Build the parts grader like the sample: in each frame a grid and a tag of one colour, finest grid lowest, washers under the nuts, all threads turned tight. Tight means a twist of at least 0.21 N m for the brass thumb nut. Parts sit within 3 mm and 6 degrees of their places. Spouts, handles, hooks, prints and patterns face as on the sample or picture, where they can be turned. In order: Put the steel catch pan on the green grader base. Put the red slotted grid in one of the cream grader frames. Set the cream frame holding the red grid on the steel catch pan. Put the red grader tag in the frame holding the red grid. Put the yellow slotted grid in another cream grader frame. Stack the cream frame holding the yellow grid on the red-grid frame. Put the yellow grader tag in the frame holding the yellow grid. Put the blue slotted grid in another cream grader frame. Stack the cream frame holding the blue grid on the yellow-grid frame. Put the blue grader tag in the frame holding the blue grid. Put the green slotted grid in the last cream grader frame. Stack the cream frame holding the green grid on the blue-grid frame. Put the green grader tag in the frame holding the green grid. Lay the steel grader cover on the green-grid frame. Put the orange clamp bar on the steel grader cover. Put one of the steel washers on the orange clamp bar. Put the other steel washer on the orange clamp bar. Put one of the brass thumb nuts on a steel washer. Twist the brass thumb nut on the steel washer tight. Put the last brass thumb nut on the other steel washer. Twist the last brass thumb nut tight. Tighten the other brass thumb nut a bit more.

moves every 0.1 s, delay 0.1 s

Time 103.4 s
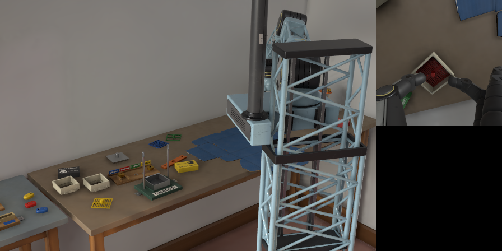C522 R604760944500600500404500471048t500458666i530622660m500529660r470619662e612628847

Rt500505496
hold
Rt500502500
Rt500502500
Rt500503500
Rt500503500i500504496r500505496
hold
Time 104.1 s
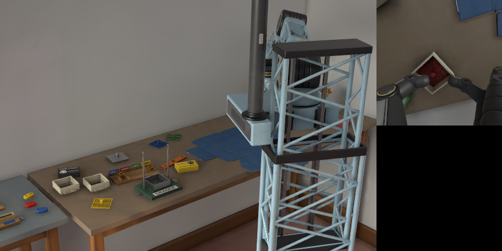C522 R604760944500600500404500471038t500468658i530622659m500529660r470620661e612628847

hold
R500490500t500497500m500503500r500504496
R500480500500501500500t500493502m500506502
R501472499500507500500t500490507m500510507
R502474498500514500500t500489512m500511512r500504496
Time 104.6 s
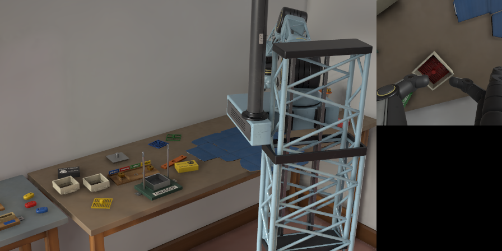C522 R604755944500600500404500473045t500465659i530622659m500533662r470622660e612625846

R502480498500523500500t500488515m500509513
R503486498500532501500t500489511m500510510
R504492496499539501500t500489506m500510505
R505496496499543500500t500490502m500511502
R503498496499544500500t500492500m500508501
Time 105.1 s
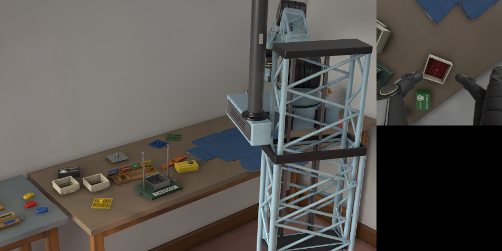C522 R605747942500600500403500524081t500447676i530622659m500551677r470622660e611616845

R503498497500544500500
R504497497500544500500
R503497498500544500500m500501500
R502498498500544500500
R502499498500544500500
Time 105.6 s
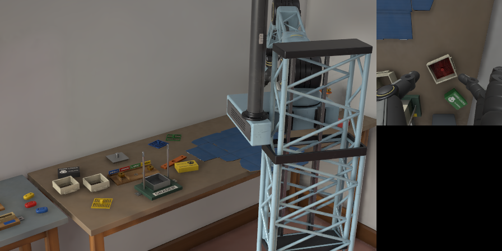C522 R607746941500600500456500590093t500440676i530622659m500557678r470622659e603613844

R502498499500544500500
R502498500500544501500
R501498500500544501500
R502499500500544500500
R500498500500544500500
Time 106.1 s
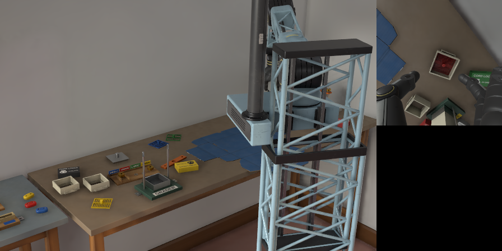C522 R608745941500600500533500595094t500440676i530622659m500557678r470622659e597613844

R500498501500544500500
R500498501500544500500
R500498502500544500500
R499498503500545500500
R499497504500544500500e484508501
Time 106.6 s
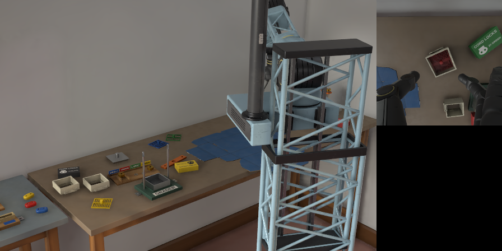C522 R608744942500600500586500550094t500440676i530622659m500557678r470622659e591614844

R499498504500544500500
R498499504500544500500
R498503503500541500500
R498506504500537500500
R499513503500529500500
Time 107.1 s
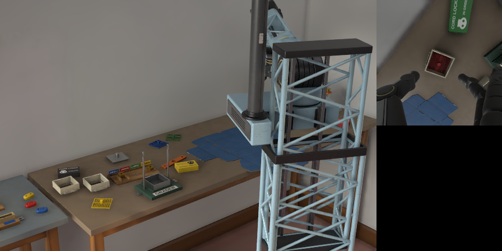C522 R607745944500600500596500471094t500440676i530622659m500557678r470622659e584620845

R500520502500520500500
R499522501500510500500
R499519500500504500500
R500511500
hold
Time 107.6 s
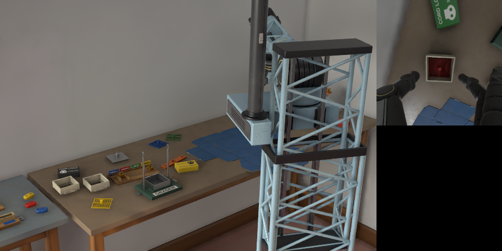C522 R607753944500600499588500452094t500440676i530622659m500557678r470622659e584627846

hold
hold
R500500500
R500502500
R502510501501500500500
R503519502
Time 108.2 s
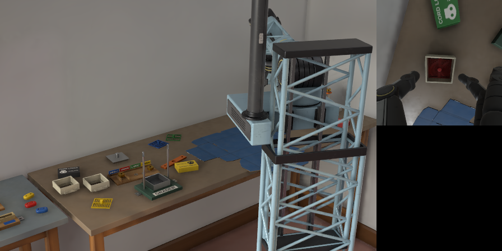C522 R607754944500600500588500453094t500440676i530622659m500557678r470622659e584628846

R503522501
R501518500
R500509500
hold
hold
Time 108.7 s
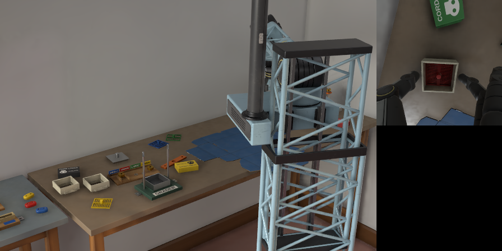C522 R608762945500600500588500453094t500440676i530622659m500557678r470622659e586635847

hold
Rt500509500m500489500
Rm500487500
Rm500487500
R500500500m500491500
Rt500505500m500488499
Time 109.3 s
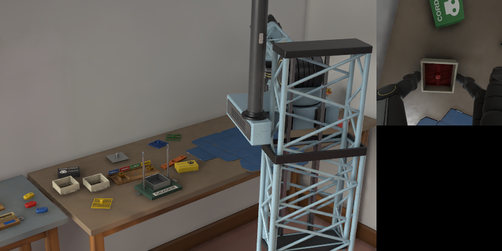C522 R608762945500600501588500453077t500447676i530622659m500547678r470622659e586634847

Rt500508500m500487499
Rt500511499m500486498
Rt500513499
Rt500515498
Rt500516498
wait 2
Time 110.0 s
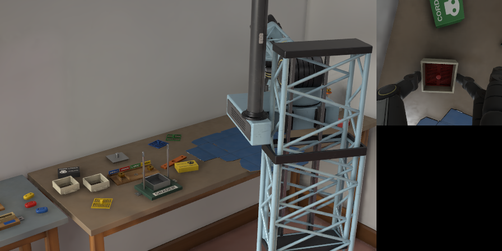C522 R608762945500600500588500453075t500449676i530622659m500547678r470622659e586635847

R500490500
R499479498
R495469493500497500500
R489467484500494500500
R480471472500489500500
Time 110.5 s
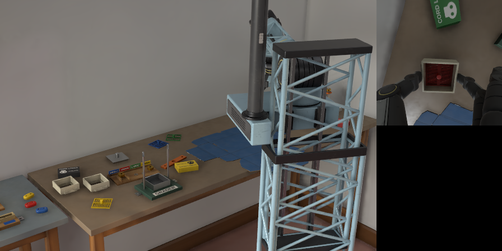C522 R607754943500600501589500455075t500450675i530622659m500548679r470622659e582623845

R471476460500484500500
R466482451499481500500e471446479
R463485447499480500500
R462488446499479500500
R462487446499479500500
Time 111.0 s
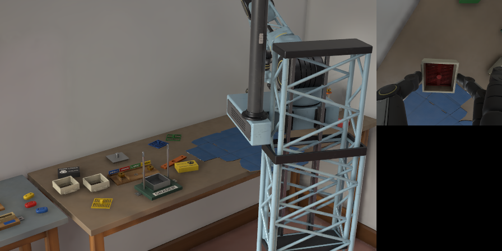C522 R592744921499600501599501483075t500450675i530622659m500548679r470622659e570595835

R463488446499479499500
R462488446499479499500
R461488445499479500500
R462487446499479500500
R463488446499479500500
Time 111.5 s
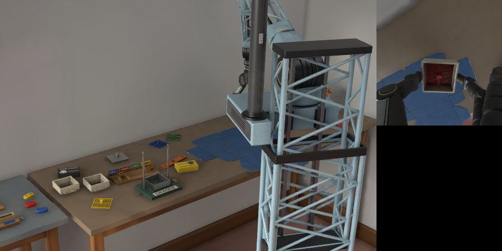C522 R572738893499600501598500521075t500450675i530622659m500548679r470622659e562574821

R463488447499479500500
R463488446499479500500
R462488446499479500500
R463488446499480499500
R462488447499480499500
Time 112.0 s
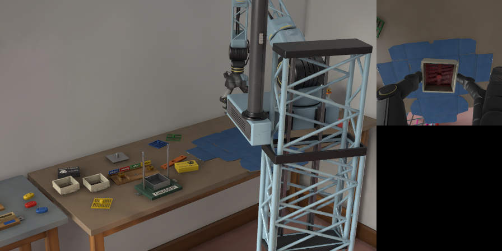C522 R554731865499600501583500555075t500450675i530622659m500548679r470622659e556560806

R462488446499479500500
R462488446499479500500
R463488446499479500500
R462488446499479500500
R463488446499479500500
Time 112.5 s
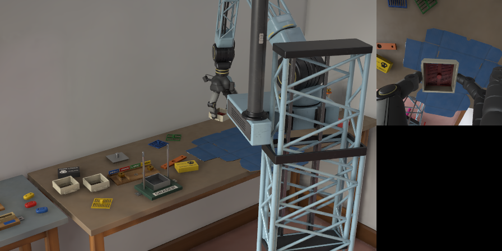C522 R537726841500600501561499579075t500450675i530622659m500548679r470622659e550551793

R463487447499479500500
R462488446499480500500
R462488446499480500500
R463488446499479500500
R463488446499479500500
